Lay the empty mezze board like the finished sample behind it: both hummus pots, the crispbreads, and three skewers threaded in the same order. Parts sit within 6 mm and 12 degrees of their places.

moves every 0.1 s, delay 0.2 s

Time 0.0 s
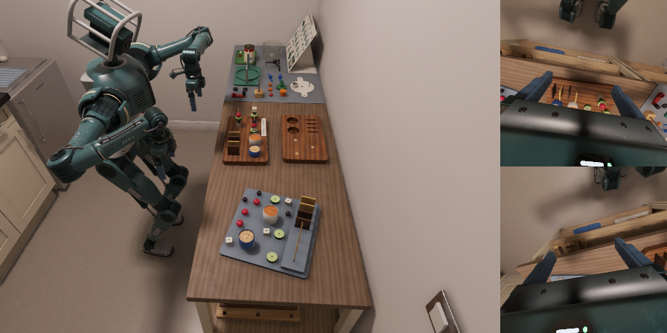C545 R423706457499600500509500600110e361667418 L441696549500600499509501600110e444652624

hold
B502499497
B506495488
B512491476
B517486463
B522481452
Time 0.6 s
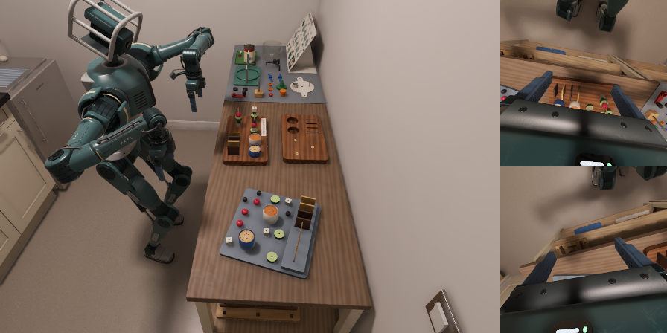C545 R422706455499600500511500599110e360667417 L443695546500600499511501599110e446652621

B527477444
B530474436
B532472430
B534470426
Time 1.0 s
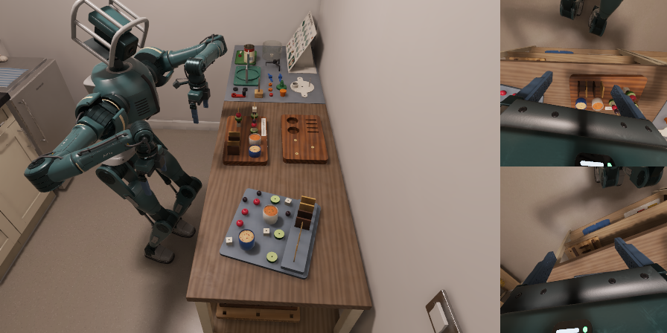C545 R415706435499600500526500596110e350667409 L450695522500600499526501597110e462652599

B536469423
B535469423
B534470425
B532472429
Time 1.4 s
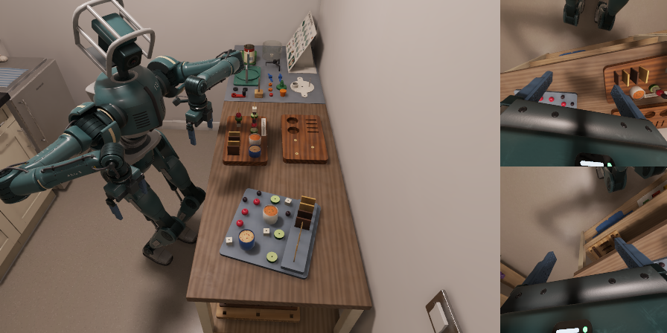C545 R403706412499600500545500589110e331667398 L453696491500600499544501590110e483652559

B530474435
B527477444
B523481453
B517486463
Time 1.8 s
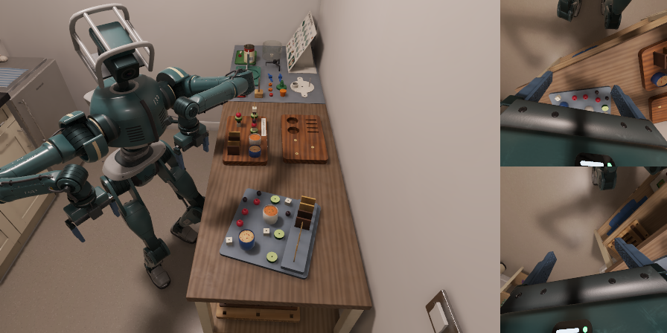C545 R381706388499600501565500576110e310667393 L449696453499600500564501576110e493652517

B512491474
B506495486
hold
hold
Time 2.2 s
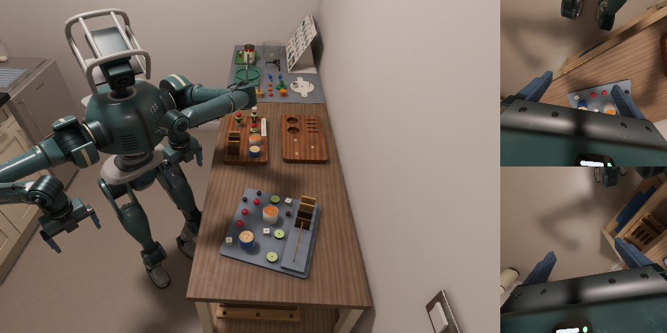C545 R370706380499600501572500569110e299667391 L445696437500600500572500570110e495652493

hold
hold
hold
hold
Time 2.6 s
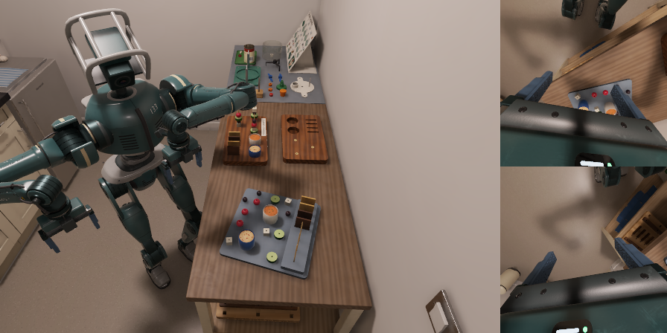C545 R370706380499600501572500569110e298667391 L444695437499600500572501569110e495652492

hold
R496497494 L503500498500493501476
R492493487 L506501495501484502500
R488489478 L511502492502474503500
R485487474 L514503489502466505500
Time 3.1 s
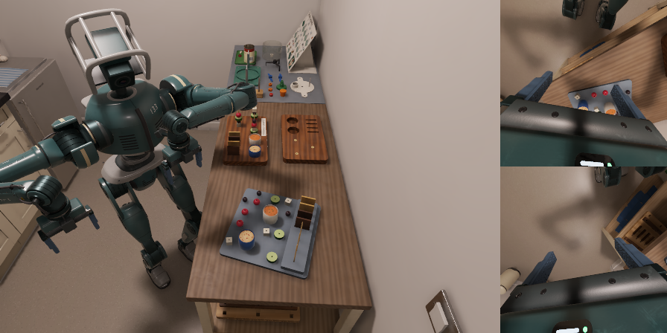C545 R370706379499600501572500569110e298668391 L445695437499600500569501572109e495652492

R487488478 L515503488501463505500
R491491484 L514503488502462505500
R495496492 L515503488502461505500
L516504487500460505500e504499508
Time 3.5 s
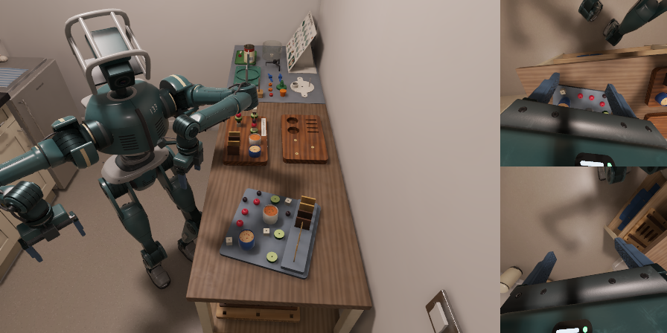C545 R364701369500600501572500569110e297669392 L450697432492600500529502596086e497653493

L516505486499461505500e504497510
L517505485497461505500e505501510
L518506485497461504500e505503509
L518507485497461504500e505502510
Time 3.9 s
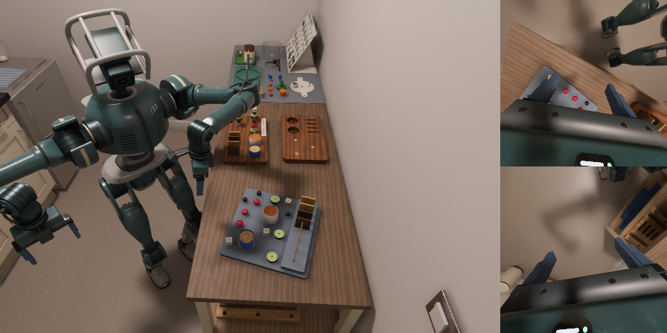C545 R363700367499600501572500569110e297669392 L457698427485599495471501596086e498653496

L518508485496461504500
L518509485496462504500
L518510486495461503500
L519510486495461501500
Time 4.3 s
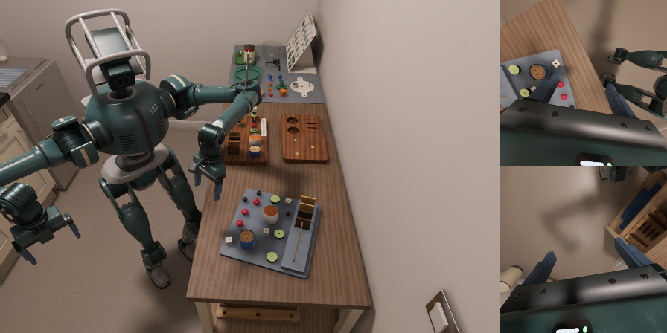C545 R363700367499600501572500569110e297669392 L465701420486597481422501563086e500654500

L520510486494461500500
L520511486494461499500
L520513486494461500500
L521513486494461500500e494495489
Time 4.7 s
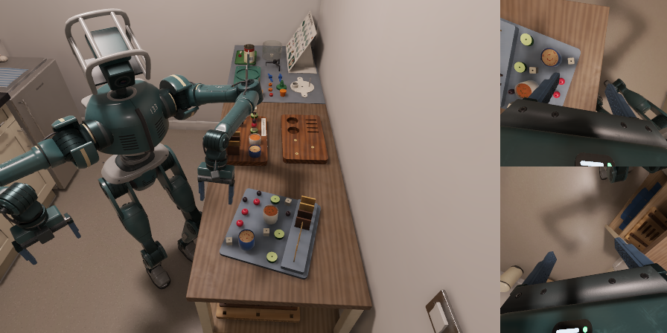C545 R363700367499600500572500569110e297669392 L474706414498595469400501510086e501654501

L522514488495460498500
L521514489496460496500
L521515490496461496500
L521516490496461496500
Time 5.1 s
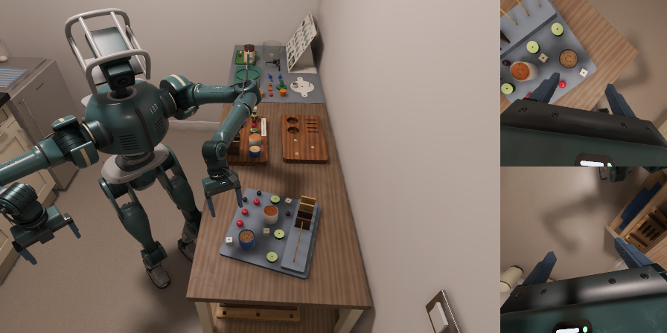C545 R363700367499600500572500569110e297669392 L483712408519592466412501452086e498652497

L521516491496461495500
L518515492497464495500
L513511494498472496500
L509507496498481498500
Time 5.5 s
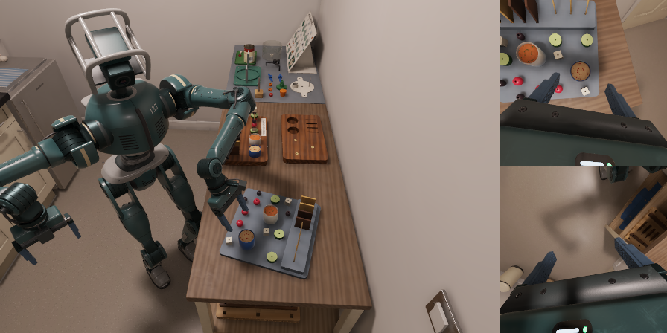C545 R363700367499600500572500569110e297669392 L492719404541589479453501412086e492654485

L505504498498491499500
hold
L500500500500500500500
hold
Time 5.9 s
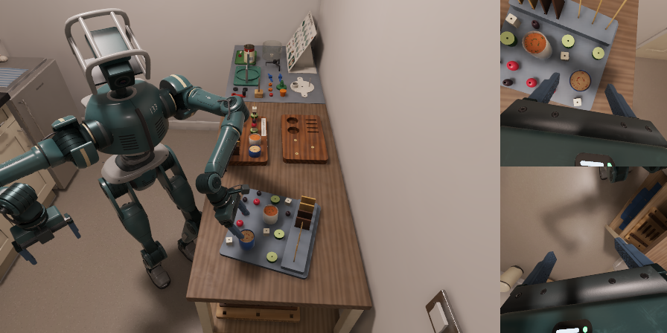C545 R363700367499600500572500569110e297669392 L496722402549587491482500402086e487658478

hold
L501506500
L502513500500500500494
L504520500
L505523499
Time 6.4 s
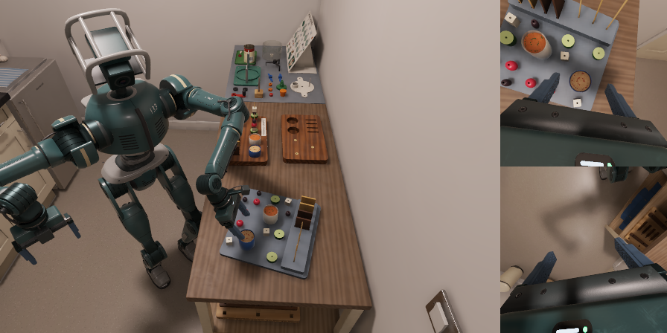C545 R363700367499600500572500569110e297669392 L497723402549587491482500402086e487658478

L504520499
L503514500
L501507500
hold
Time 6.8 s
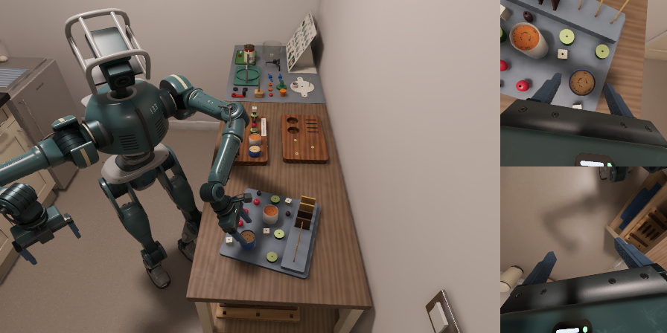C545 R363700367499600500572500569110e297669392 L499733402549587491483500402080e487663477

L500500500
hold
L502500499
L510500495
L517501490501500499500
L522503487
